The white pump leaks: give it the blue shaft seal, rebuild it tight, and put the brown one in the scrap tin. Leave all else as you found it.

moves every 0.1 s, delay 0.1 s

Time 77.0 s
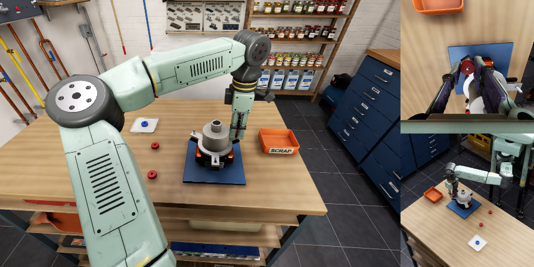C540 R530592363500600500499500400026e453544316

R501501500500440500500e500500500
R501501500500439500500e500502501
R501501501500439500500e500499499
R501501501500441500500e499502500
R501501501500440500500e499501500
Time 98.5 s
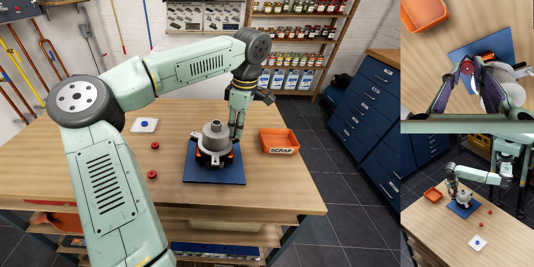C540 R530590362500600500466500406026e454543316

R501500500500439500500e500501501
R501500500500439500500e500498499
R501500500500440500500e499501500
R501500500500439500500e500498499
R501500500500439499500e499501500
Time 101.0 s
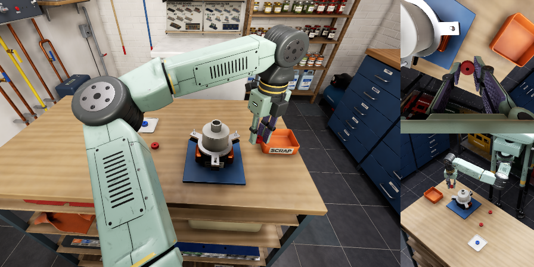C540 R544589349500600500594500535026e460547322

R509538492500543500500e502534512
R506538495500536500500
R503534497500524500500
R501527499500512499500
R500517500500504499500
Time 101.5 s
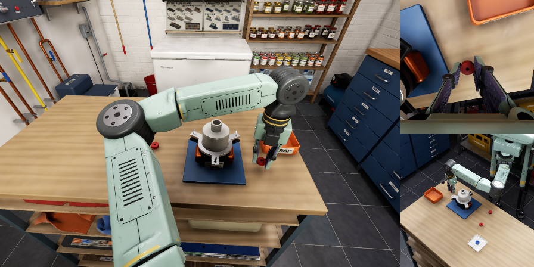C540 R549608345500600500595500467026e462562327

R500509500500501500516
R500504500
hold
hold
hold
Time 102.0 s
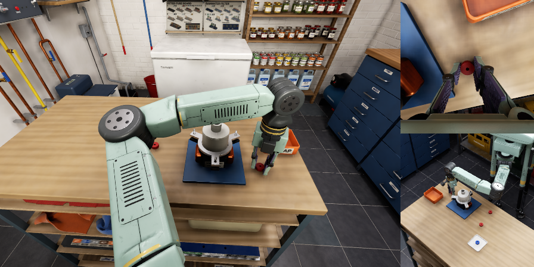C540 R549613345500600500593500464026e461565328

hold
hold
hold
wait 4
R500501500
hold
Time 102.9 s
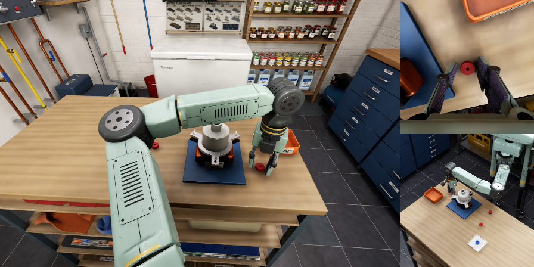C540 R549613345500600500593500464042e461565328

hold
hold
R500490500
R499478500500502500500
R498464501500511500500e502471494
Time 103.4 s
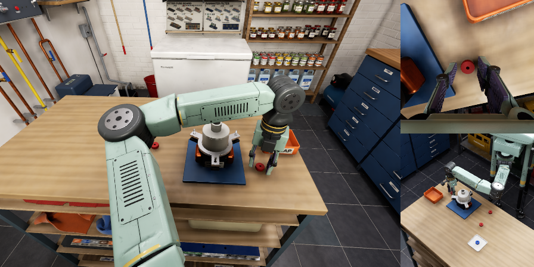C540 R549610345500600500593500464042e461564328

R496453501500522500540e501468492
R492446502500535500540e500474492
R487447503500545500540e499476491
R480448505500552500540e494478489
R473453506500553500538e490480487
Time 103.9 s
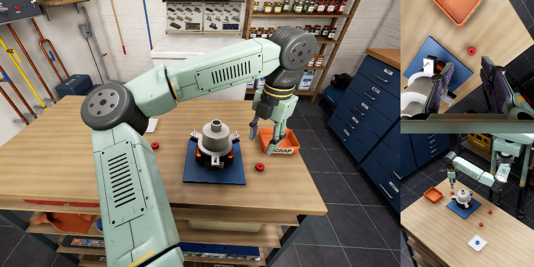C540 R544584346501600500557500418059e461551323

R464460509500553501500e486492489
R457467512500553501500e482503491
R450481513500550501500e473500483
R449495513500543501500e467489472
R458509510500531501500e470491473
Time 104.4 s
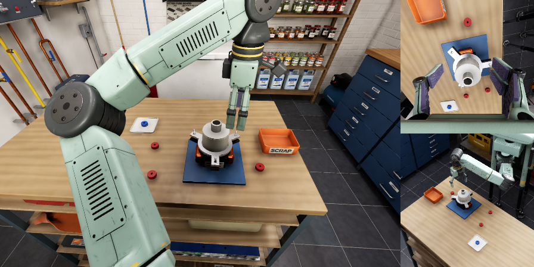C540 R523567351501600500467500406093e452546317

R474519507500517500500e479498482
R487519504500508500500e487498488
R495512501e494496492
hold
hold
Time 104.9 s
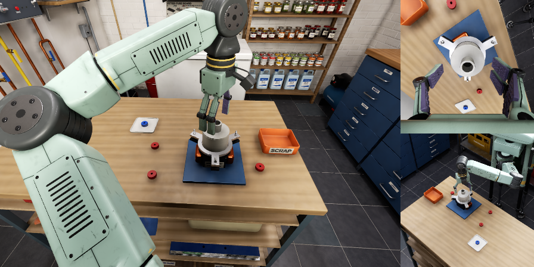C540 R513574354501600500446500416093e441544307

hold
R500507501
R500515501500501501500
R500520501
R500521500500501500500
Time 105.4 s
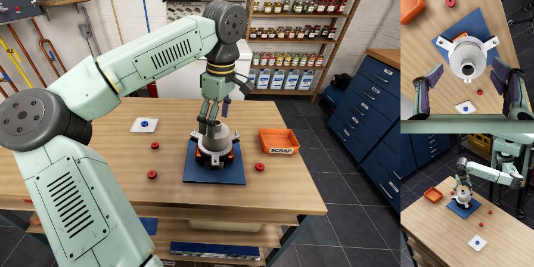C540 R513578354500600500445500416093e441545307

R500521499
R500520500
R500515500
R500510500500500500476
R500505500500499500500
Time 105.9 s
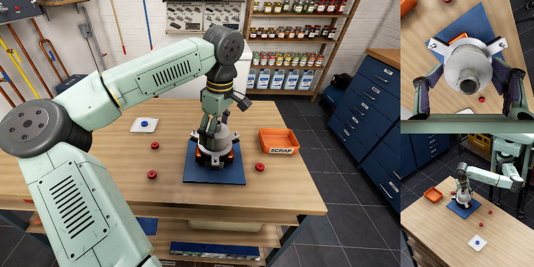C540 R513588354500600500445500417093e438550308

R500501500500498500500
hold
hold
R500500500
hold
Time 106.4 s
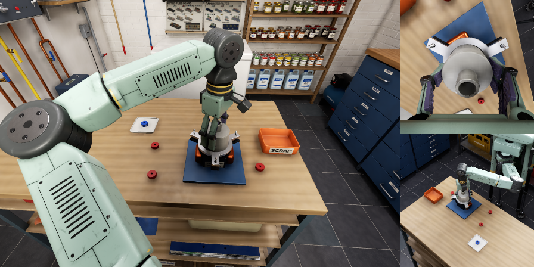C540 R513589354500600500446500416079e438550308

hold
R500492500
R500483500
R500476500
R500474500
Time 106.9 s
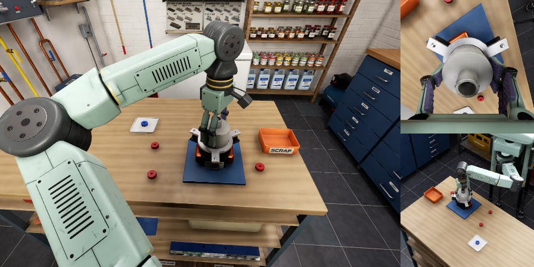C540 R513585354500600500446500416079e439549307

R500473500
R500474500
R494474500
R485474500
R471482499
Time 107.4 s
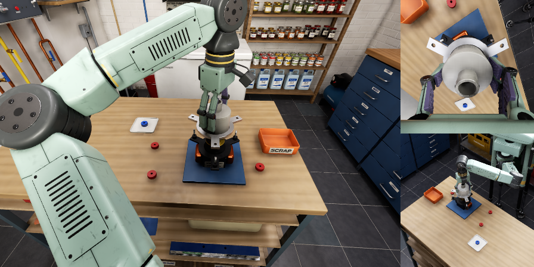C540 R511571354500600500446500416079e441543306

R460492499
R454501499e476506477
R454505499e477498470
R455509499e478499470
R457510499e480507476
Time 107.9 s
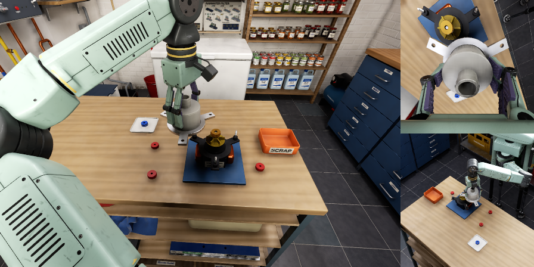C540 R489569353500600500446500416079e431543295

R457513499e482505475
R455514499e484500471
R456514499e485504474
R457515499e486512480
R458517499e487512481
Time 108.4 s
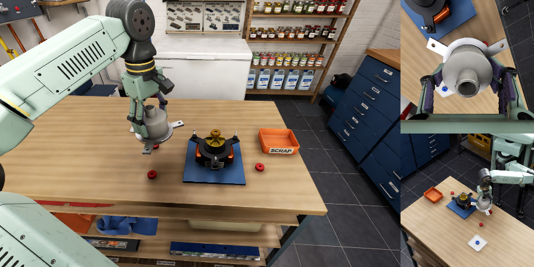C540 R465577353500600500446500416079e422546281

R458518499e490502477
R459519499e492500478
R459520499
R460521499
R460523499
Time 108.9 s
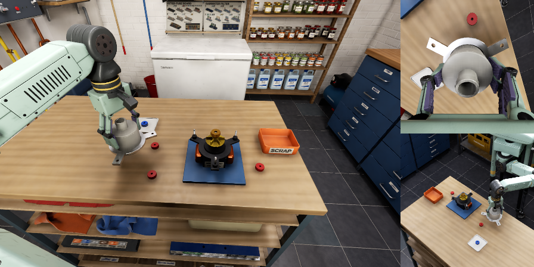C540 R443588352500600500446500416079e416550270

R462525499
R466526499
R475527499
R485524500
R494517500
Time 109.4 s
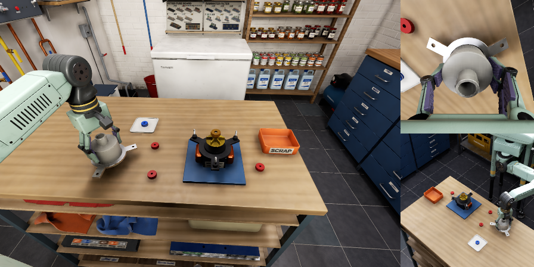C540 R426602352500600500446500416079e412559265

R499510500500500500514
hold
R500501500
hold
hold
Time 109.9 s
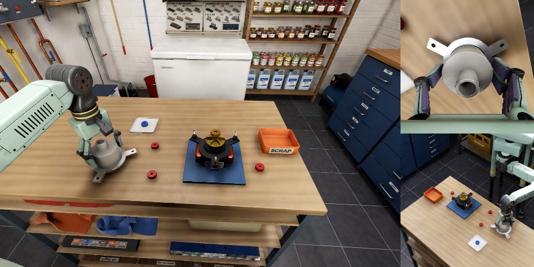C540 R425606352500600500446500416093e411562264

hold
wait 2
R500490500
R500480500
R500473500e507472499
R501471500e509468499
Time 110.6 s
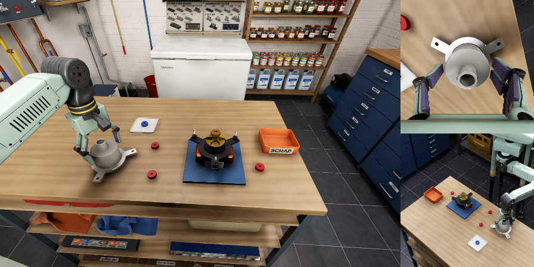C540 R425601352500600500446500416093e411560265

R502467500
R507468500500502500500
R521469500500509500500
R537472501500517500460
R547478501500525500460
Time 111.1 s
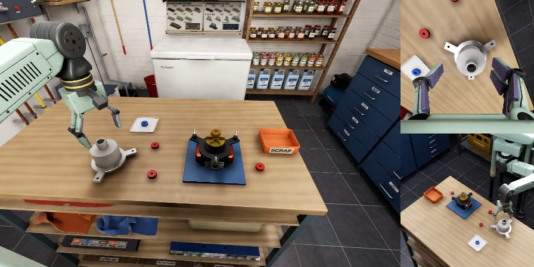C540 R431584352500600500438500421093e415548266

R551482501500531500460
R553484501499534500460
R553486501499535500461
R554488501500535500500
R555489501500535499500
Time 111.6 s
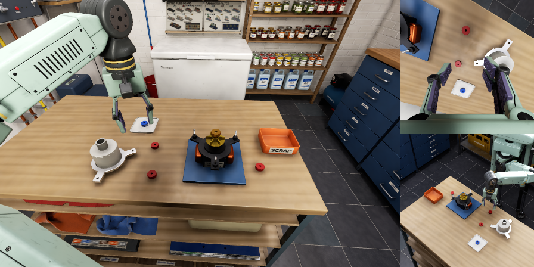C540 R459574352500600500405500470059e420544276

R555490501500534499500e516496529
R554492501500534500500e518496530
R554494501500534500500e520499533
R555496501499535499500e523501535
R556498501499534499500
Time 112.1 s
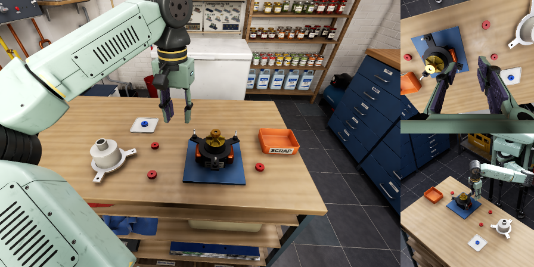C540 R489570353499600500406499534042e429543292

R553501501500530499500
R545509501501523499500
R532515501500514500500
R518514501500506500500
R506509500
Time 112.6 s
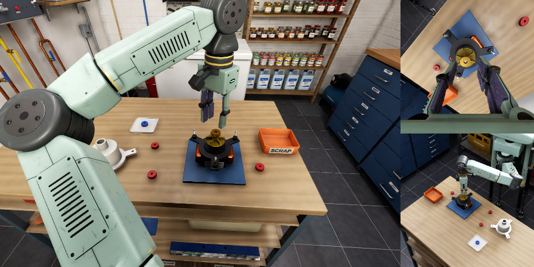C540 R512574354499600500429500570042e441545308

R500504500500500499500
hold
hold
hold
R499507500501504500500
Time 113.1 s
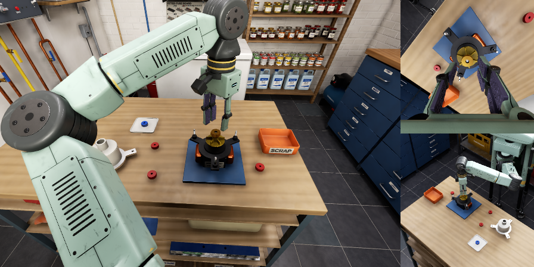C540 R513576354500600500429500570042e441546309

R499514499501508500500
R500518500500507500500
R500518500500504500500
R500514500500502500500
R500508500500501500475
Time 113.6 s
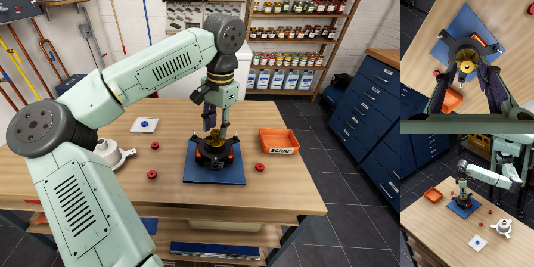C540 R513583354500600500436500577042e440551309

R500504500500499500500
R500502500500498500500
R500501500500498500500
hold
hold
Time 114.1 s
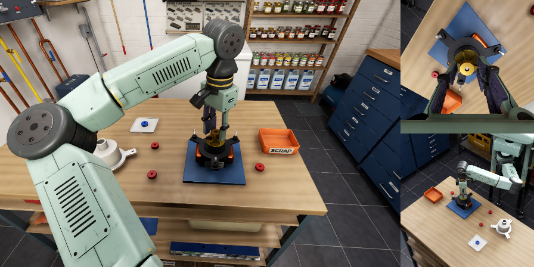C540 R513585354500600500434500576037e439552309

hold
hold
R500499500
hold
hold
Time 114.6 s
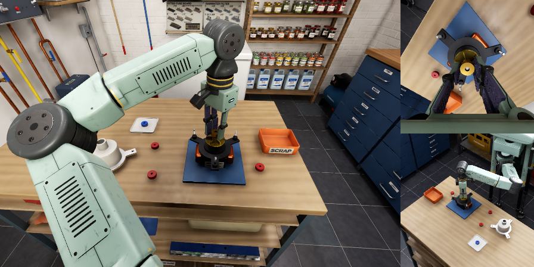C540 R513585354500600500434500576026e439552309

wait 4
R500498500500475500500e499487493
R500498500500451500500
R500498500500441500500
R500498500500440500500
R500498500500440500500e501485492
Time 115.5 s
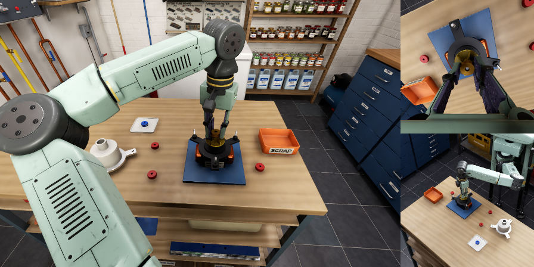C540 R513585354500600500404500528026e439545306

R500498500500440500500e501489494
R500498500500440500500e500497498
R500498500500441500500e499503501
R500498500500440499500e500500500
R500498500500440499500e500500500
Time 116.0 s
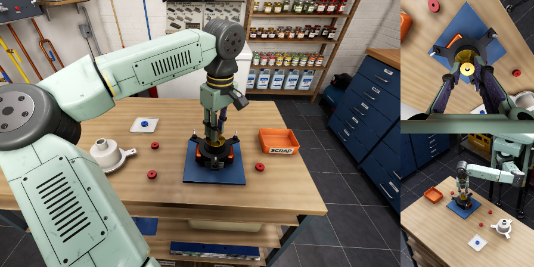C540 R512585354500600500432500426026e439541304

R500498500500439500500e500497498
R500498500500439500500e500500500
R500498501500440500500e500503502
R500498501500440500500e500499499
R500498501501439500500e500499500
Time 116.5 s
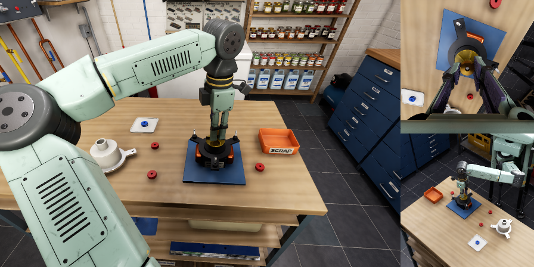C540 R512585353500600500536500407026e439541304

R500498501501439500500e500498499
R500498501501440500500e500498499
R500498501501440500500e500502501
R500498501501440500500e500499499
R500498501501439500500e500498499
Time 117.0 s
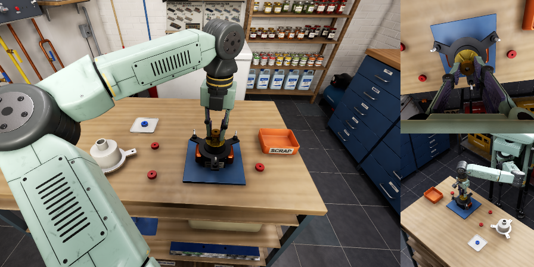C540 R512585353500600500600500491026e439542304

R500498501500441500500e500498499
R500498501500439500500e501497499
R500498501500439500500e501501501
R500498501500440501500e501495497
R500498500500441501500e501494497
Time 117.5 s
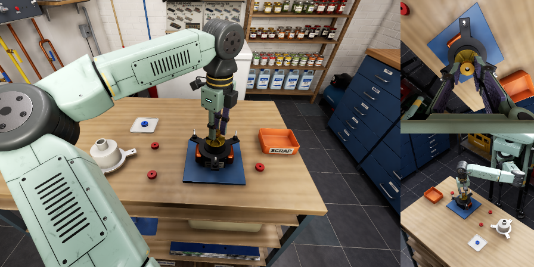C540 R513585353501600500551500586026e439541303

R500498500500444501500e502493497
R500498500500464501500
R500498500500487500500
R500498500500498500500
hold
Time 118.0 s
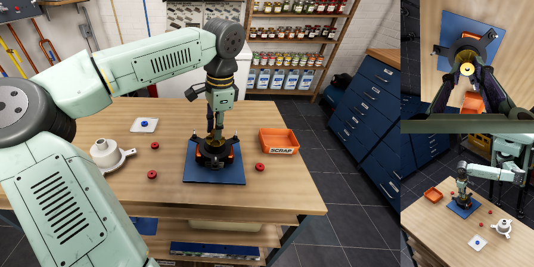C540 R513584353500600500479500598026e440538302

R500498500500501500510
R500498500500506500508
R500498500500514500500
R500501500500533501500
R500501500500551500500
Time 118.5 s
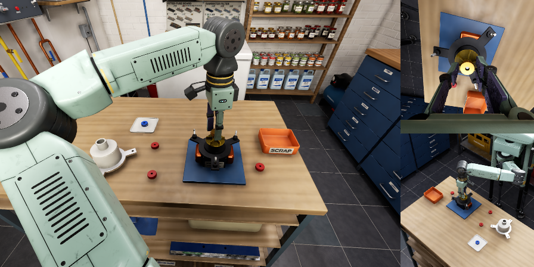C540 R513584353500600500488500599034e440539302

R500501500500559500500e498526514
R499500500500561500500
R500500500500561501500e500511506
R500500500500561501500e501502502
R500500500500562500500e500499500
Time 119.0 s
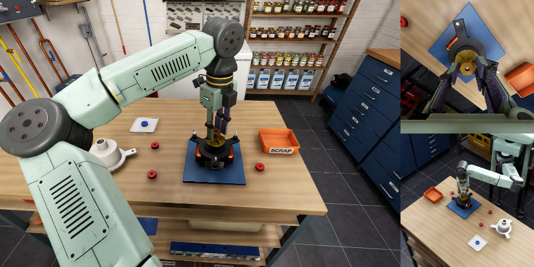C540 R512584353500600500579500561034e439549308

R500500501500560500500e499497498
R500500501500560500500e500500500
R500500500500560500500e500499499
R500500500500560500500e500503501
R500500500500560500500e500500500
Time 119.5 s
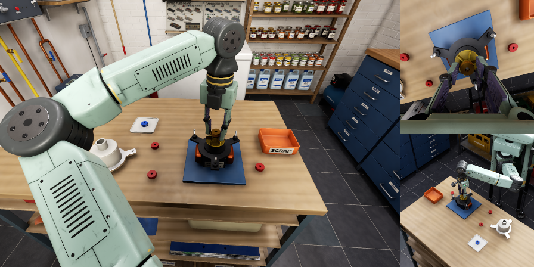C540 R513584354500600500589500454034e439549308

R501500500500560500500e500502501
R500500500500560500500e499499499
R500500500500560500500e500498499
R500500500500561500500e500499500
R500500500500561500500e500498499
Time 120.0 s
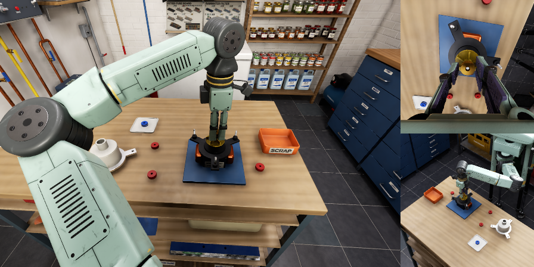C540 R513584354500600500498500400034e439549308

R500500500500560500500e500502501
R500500500500562500500e500501500
R501500500500562500500e500504502
R500500500500560500500e500498499
R500500500500557500483
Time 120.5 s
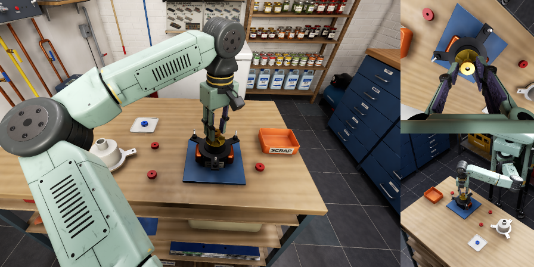C540 R513584354500600500409500459034e439550308

R500500500500539500500e500501501
R501500500500515500500
R500500500500483501500e500486493
R500500500500458500500
R500499500500446500500
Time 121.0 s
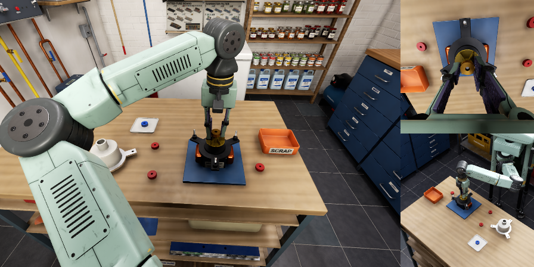C540 R513584354500600500400500505026e439548308

R500499500500444500500
R500499500500444500500e501487493
R501500500500444500500e500498499
R501500500500444500500e500502501
R501499500500445500500e500500500
